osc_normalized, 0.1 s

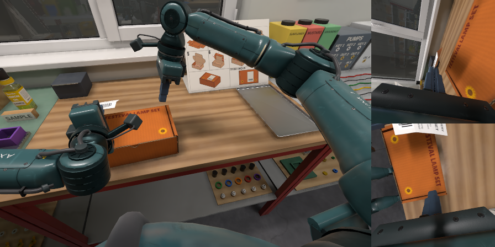R 522 -77 939, 1 25 -97, 100 -3 0, 0. L 484 96 955, 98 7 -18, -17 -1 -98, 0. Base. Camera 109 -24 1207, 70 -21 -68, -29 -96 0

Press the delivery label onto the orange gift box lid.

[0.000, 0.000, 0.000, 0.000, 0.000, 0.000, 1.00, -0.069, -0.114, -0.007, -0.004, 0.013, 0.006, 0.99, 0.000, 0.000, 0.000]
